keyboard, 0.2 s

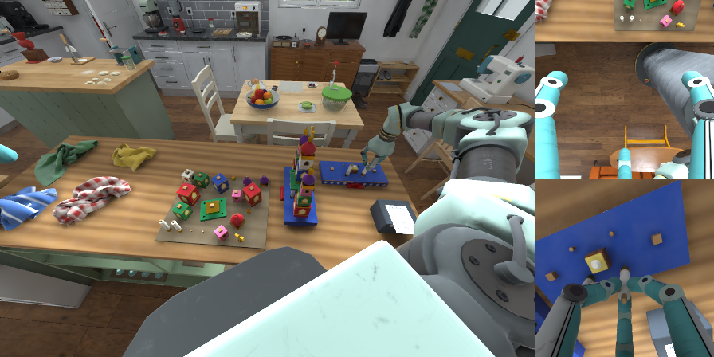R 446 562 555, -1 100 1, 59 1 -80, 9, tips 0 -13 146, 11 6 146, -11 6 146. L -385 138 120, 0 100 0, 90 0 44, 142, tips 0 82 147, 71 -41 147, -71 -41 147. Base. Head -26 49. Camera 671, 0 76 65, 100 0 0

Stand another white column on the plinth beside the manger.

R> f6 x9
